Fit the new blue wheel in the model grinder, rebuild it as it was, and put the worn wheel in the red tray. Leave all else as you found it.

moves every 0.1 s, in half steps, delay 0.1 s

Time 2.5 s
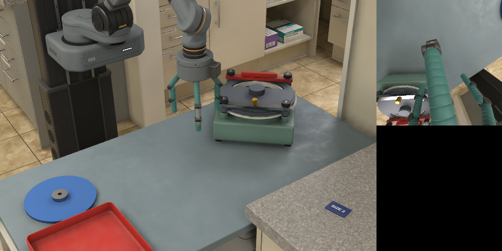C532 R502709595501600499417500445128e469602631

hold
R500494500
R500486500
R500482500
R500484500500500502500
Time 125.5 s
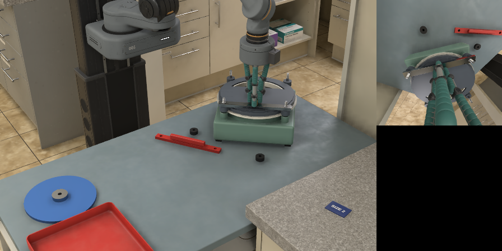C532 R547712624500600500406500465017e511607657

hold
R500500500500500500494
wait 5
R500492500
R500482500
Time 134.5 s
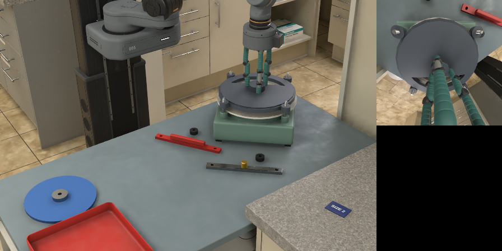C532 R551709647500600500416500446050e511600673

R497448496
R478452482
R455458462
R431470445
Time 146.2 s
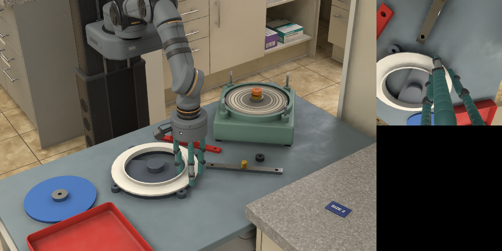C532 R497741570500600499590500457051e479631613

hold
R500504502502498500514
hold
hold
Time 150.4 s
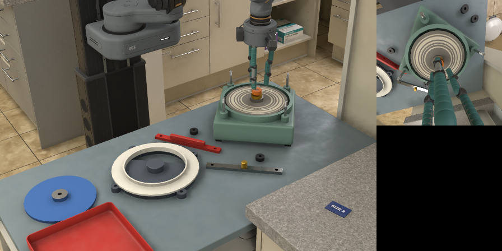C532 R551710647500600500548500588041e515604678

R500530500
R500520500
R500510500
R500504500
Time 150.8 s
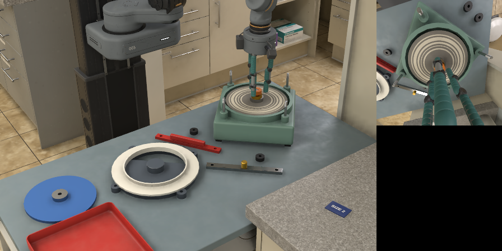C532 R551716647500600500548500588041e517606677

hold
hold
R500500500500500500481
hold
hold
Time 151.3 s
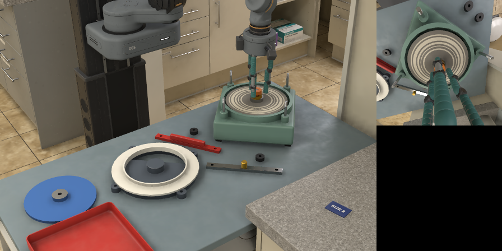C532 R551716647500600500548500588038e517606677

hold
hold
hold
hold
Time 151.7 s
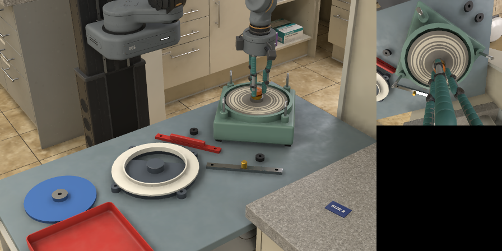C532 R551716647500600500548500588029e517606677

R500498498500500498490
hold
hold
hold
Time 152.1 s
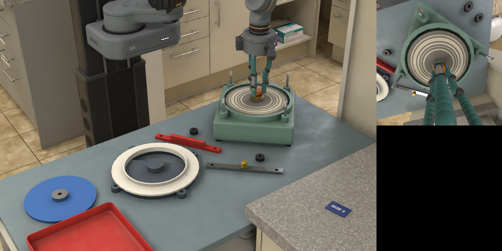C532 R551716647500600500548500588029e516605677

hold
R500498500500452500500
R500498500500402500500
R500498498502378500500
R500498498502378500500
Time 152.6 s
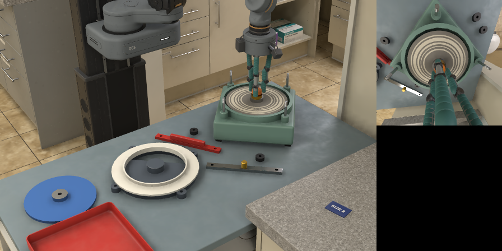C532 R551716647500600500504500600029e516605676

R500498500502378500500
R500498500502380500500
R500498500502380500500
R500498500502380500500
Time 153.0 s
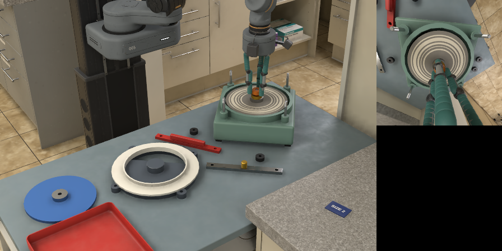C532 R551716647500600499424500565029e516603674

R500498500502378500500
R500498500502378500500
R500498500502380502500
R500498500502380502500
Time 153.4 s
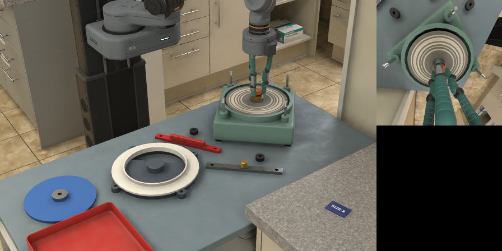C532 R551716647500600499400500492029e515603672

R500498500502380502500
R500498500502380502500e499500494
R500498500502380502500
R498498500502378502500
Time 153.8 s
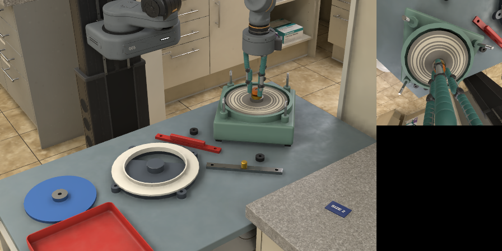C532 R551716647501600499453500412029e514602670

R498498500502378502500
R498498500502380502500
R498498500500380502500
R498498500500380502500
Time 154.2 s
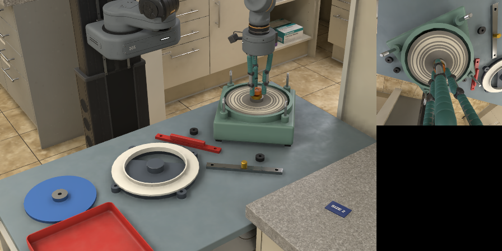C532 R552716647501600500540499408029e512602668

R498498500500380502500
R498498498500386502510
R498498498500428502508
R498500498500474502500
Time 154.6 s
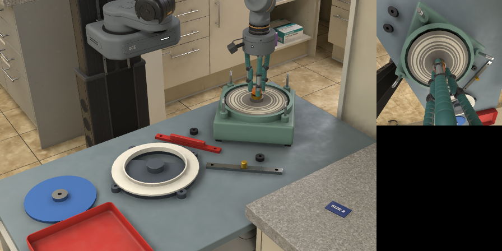C532 R551716647501600500595499468033e511603666

hold
R500500502500508500500
R500500500498550500500
R500500500498596500500
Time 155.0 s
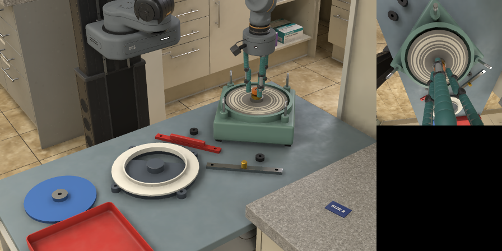C532 R551716647500600500596500470037e511603666

R500500502500618500500
R500500502500620500500
R500500500498620500500
R500500500498620500500
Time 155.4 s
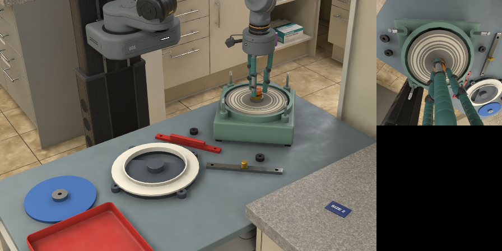C532 R551716647500600500537500407037e513603668

R500500500500620500500
R500500500500622500500
R502500500500622500500
R502498500498620500500
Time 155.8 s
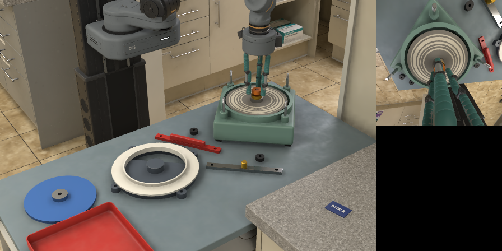C532 R551716647500600500450500414037e514603670

R500498500498620500500e508502517
R500500500500620500500
R500500502500620500500
R500500500498620502500
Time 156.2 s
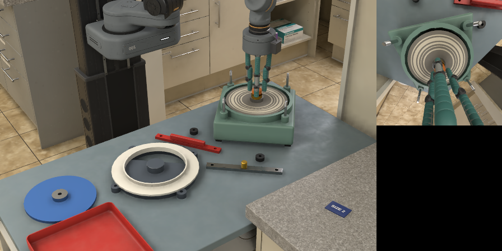C532 R551716647501600500401501485037e515603672

R500500498498620502500
R500500500498620500500
R498500500498622500500
R500500500498622500500
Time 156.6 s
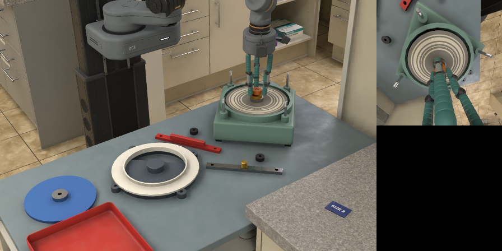C532 R551716647500600500419500559037e516604674

R500500500500620500500
R500500502500620500500
R500500500498620500500
R500500500498612502488
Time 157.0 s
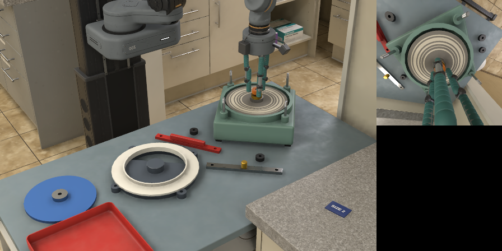C532 R551716647500600500508500600037e516605677

R500500500500570502500
R500502500500526500500
hold
hold
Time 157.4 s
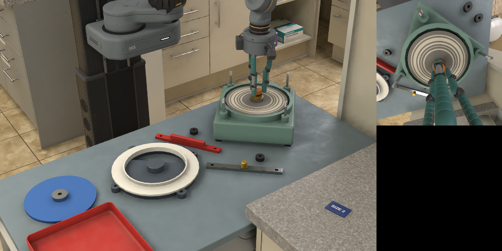C532 R551716647500600500548500587030e516605677

R500500500500498500494
R500500500500490500500
R500500500500450500500
R500500498500406500500
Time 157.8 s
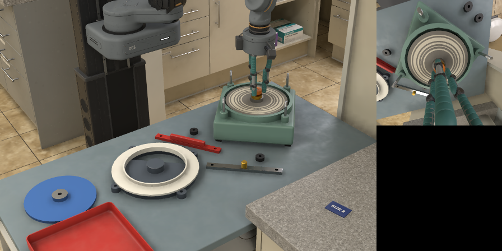C532 R551716647500600500546500589029e516605677

R500500498500384500500
R500500498500380500500
R500500500502380500500
R500500500502380500500
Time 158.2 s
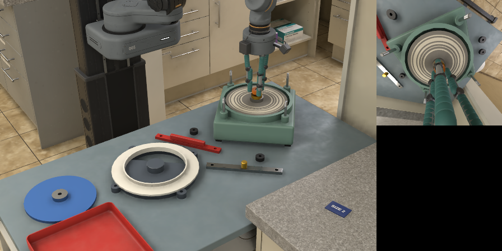C532 R551716647500600500460500592029e516604675

R500500500502378500500
R500500500502378500500
R500500500502380500500
R500500500502380500500
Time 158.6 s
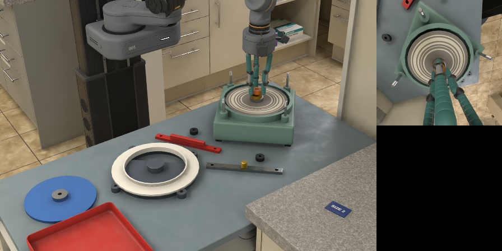C532 R551715647500600499403500526029e515603673

R500500500502380500500
R500500500502380502500
R500500500502380502500
R500500500502378502500
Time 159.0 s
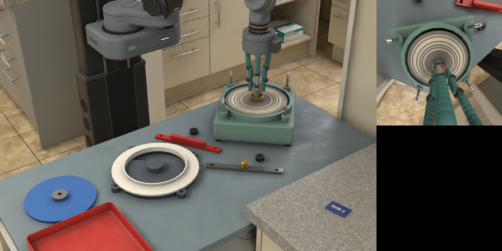C532 R551715647500600499413500450029e514602671

R500500500502378502500
R500500500502380502500
R500500500502380502500
R498500500502380500500
